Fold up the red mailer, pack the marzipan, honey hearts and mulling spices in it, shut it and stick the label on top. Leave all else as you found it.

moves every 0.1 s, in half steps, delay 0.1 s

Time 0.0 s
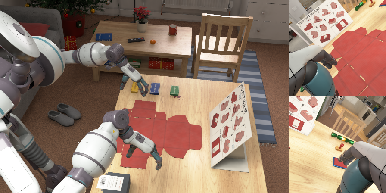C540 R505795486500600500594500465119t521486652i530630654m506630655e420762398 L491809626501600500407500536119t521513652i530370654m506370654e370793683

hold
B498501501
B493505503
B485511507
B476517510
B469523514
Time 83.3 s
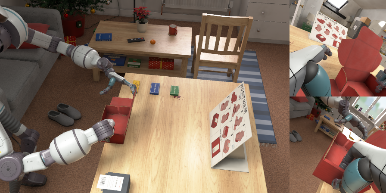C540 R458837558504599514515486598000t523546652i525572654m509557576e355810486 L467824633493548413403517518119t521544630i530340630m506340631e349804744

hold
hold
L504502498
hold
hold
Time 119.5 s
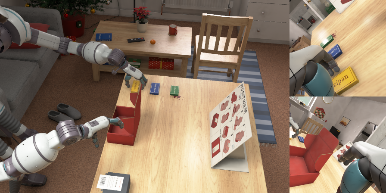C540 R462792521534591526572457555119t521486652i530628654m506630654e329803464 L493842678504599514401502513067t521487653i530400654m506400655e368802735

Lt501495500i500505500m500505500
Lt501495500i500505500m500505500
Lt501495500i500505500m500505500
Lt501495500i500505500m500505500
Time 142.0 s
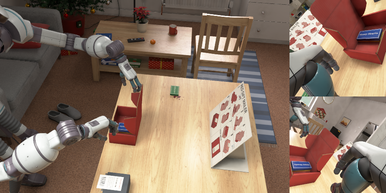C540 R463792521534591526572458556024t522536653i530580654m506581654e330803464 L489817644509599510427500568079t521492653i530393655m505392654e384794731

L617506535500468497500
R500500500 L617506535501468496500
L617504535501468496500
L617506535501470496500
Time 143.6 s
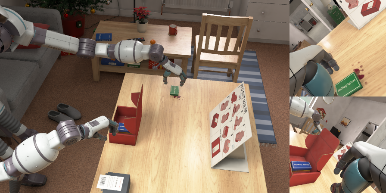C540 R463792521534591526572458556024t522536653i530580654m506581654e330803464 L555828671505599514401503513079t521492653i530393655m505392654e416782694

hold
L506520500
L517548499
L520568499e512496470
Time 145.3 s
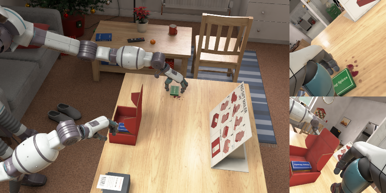C540 R463792521534591526572458556024t522536653i530580654m506581654e330803464 L558842671504599514401502513072t521489653i530397655m506396654e418782687

Li500505500m500505500
Lt500495500i500505500m500505500
Lt500495500i500505500m500505500
Li500505500m500505500
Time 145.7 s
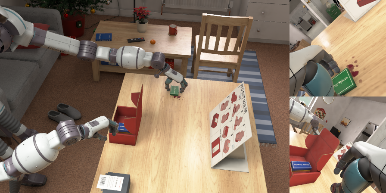C540 R463792521534591526571458556024t522536653i530580654m506581654e330803464 L558842671504599514401503513063t521485653i530403655m506402655e418783688

Lt501495500i500505500m500505500
Lt501495500i500505500m500505500
Lt501495500i500505500m500505500
Lt501500500i500505500m500505500
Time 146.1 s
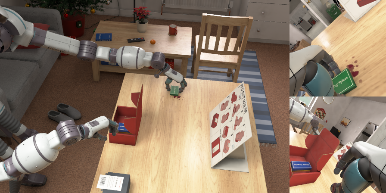C540 R463792521534591526572458556024t522536653i530580654m506581654e330803464 L558842671505599514401503513054t521482653i530408655m506408654e418783688

Lt501497500i500501500m500500499
Lt501493499i500503499m500500499
Lt501488499i500504499m500501499
Li500505499
Li500506499m500504500
Li500507499
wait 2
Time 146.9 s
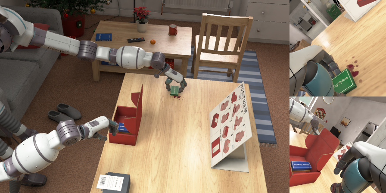C540 R463792521534591526572458556024t522536653i530580654m506581654e330803464 L558842671505599514401503513050t521481653i530410655m505410655e418783688

L490458493500502500500
L477420484500506500500
L444412472499514499500
L408444464500522500500
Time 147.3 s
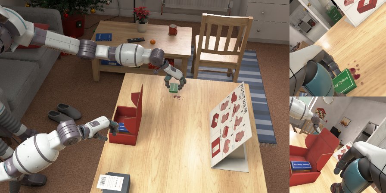C540 R463792521534591526572458556024t522536653i530580654m506581654e330803464 L555832669505599514401503516050t521481653i530411655m505410655e416783691

L385472462500528503500e435542587
L384476460500530503500
L384482460499532504500
L384482458499532504500
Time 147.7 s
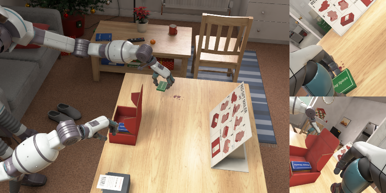C540 R463792521534591526571457556024t522536653i530580654m506581654e330803464 L534826661508599514406503534050t521481653i530411655m505410655e404791708

L382480459499530504500
L382480459499530504500
L384482460500532506500
L384482460502532504500
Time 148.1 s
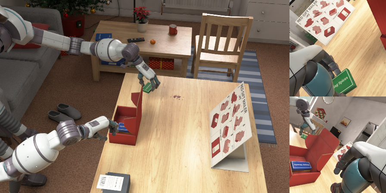C540 R463792521534591526571457556024t522536653i530580654m506581654e330803464 L511822652510599512415502553050t521481653i530411655m505410655e393795720

L382482459500530503500e459494550
L384482458499530504500
L382480459499530504500
L387480458500532506500
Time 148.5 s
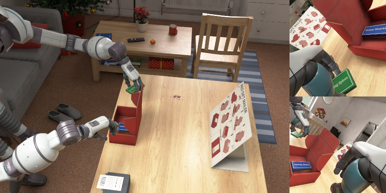C540 R463792521534591526571458556024t522536653i530580654m506581654e330803464 L489819644512599511428501569050t521481653i530411655m505410655e384794730

L399486444500536506500
L421490429500540503500
L447498416500542503500
L470502409500542503500
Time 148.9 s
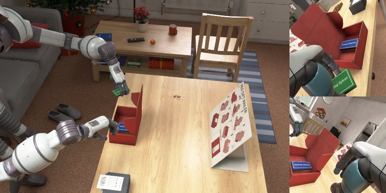C540 R463792521534591526572458556024t522536653i530580654m506581654e330803464 L470816632513599508447500585050t521481653i530411655m505410655e381794733

L481504406499542501500
L481504406499544501500
L482504407499544501500
L487504406499542501500
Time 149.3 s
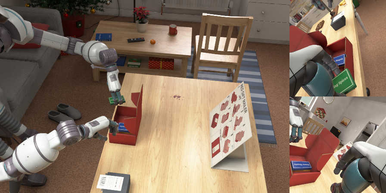C540 R463792521534591526572458556024t522536653i530580654m506581654e330803464 L466817613514599505474499597050t521481653i530411655m505410655e388796723

L501506402499542501500
L520506399500542500500
L546508398497536500500
L560518406496530502500
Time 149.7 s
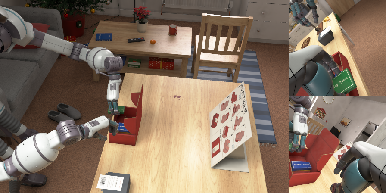C540 R463792521534591525572458556024t522536653i530580654m506581654e330803464 L468818593515599500503499600050t521481653i530411655m505410655e399797707

L564544428494518500500
L558568453494508500500
L542564479
L527540492
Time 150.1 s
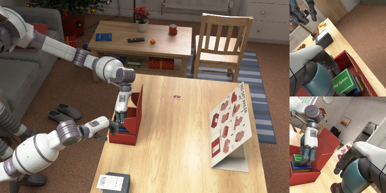C540 R463793521534591526572458556024t522536653i530580654m506581654e330803464 L480828579513599495515503599050t521481653i530411655m505410655e408798689

L514526499
L507526501
L503518500
hold
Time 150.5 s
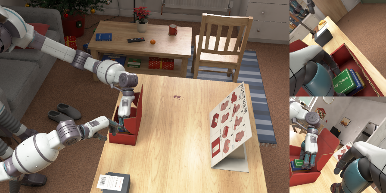C540 R463792521534591526572458556024t522536653i530580654m506581654e330803464 L483833579513599495515503599050t521481653i530411655m505410655e407799686

hold
hold
R506490517499508504500 Lt500495500i500503500m500502500
R511478535497516506500 L501502501t500501500i500501500m500501500
R516470548496522507500 L501492501i500499500m500499500
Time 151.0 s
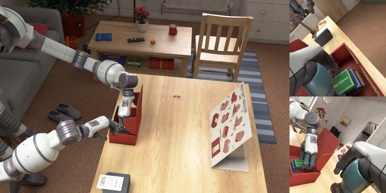C540 R463792522533591525573458554024t522536653i530580654m506581654e330803464 L483833579514599495514503599051t521481653i530410655m505410655e407799686

R516472548496522507500 L499476504
R516470545499522507500 L483444509t500501500i500499500m500498500
R514470546499520507500 L461422518503500500500i500499500m500498500
R514470546497520506500 L438430541504494498500t500505500i500494500m500495500
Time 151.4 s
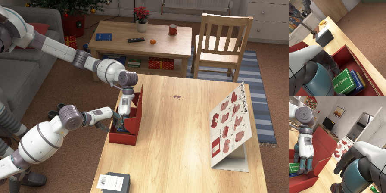C540 R466786531532593518582464544024t522536653i530580654m506581654e339803468 L482829580513599495514503599054t521483653i530409655m505409655e408798688

R514470546496520507500 L427456564506486500500t500507500i500489500m500490500
R514472546496522507500 L434480589504476501500t500505500m500491500
R514470546496522507500 L453486601500472503500t500501500
R516472545497522506500 L480490610499480504500t501498501
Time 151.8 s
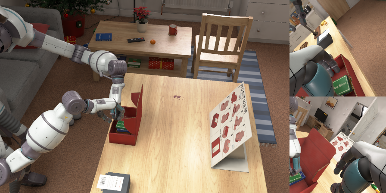C540 R469781540529595512589469532024t522536653i530580654m506581654e351802474 L469818591515599499506500600069t521489653i530400655m505400655e402797702

R516470545497520506500 L503486612496490507500t501498500
R516472545496520507500 L524482612493500507500
R517472543496520507500 L535484612493504507500t500499500
R520474546497522509500 L546488606493506510500
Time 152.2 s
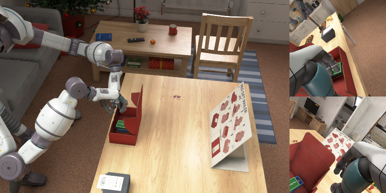C540 R472775548526596507594473519024t522536653i530580654m506581654e364801482 L468815613512599498496503600068t522487653i530398655m505398655e393795720

R523476549497520509500 L560494594492504512500
R529480551496518507500 L583510561491498516500e525482488
R536484552497516506500 L603528527492492517500
R540490551499514504500 L612538503491490519500
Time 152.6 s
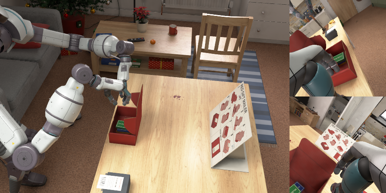C540 R476770558521598502598479506024t522536653i530580654m506581654e378797492 L479814631504600491498509600068t522486653i530398655m505398655e393791724

R544496546499512504500 L613540493491490519500
R546500545500510503500 L610542485492490517500
R544500546500508503500 L601544471495490514500
R544500546500508503500 L573552445497492509500
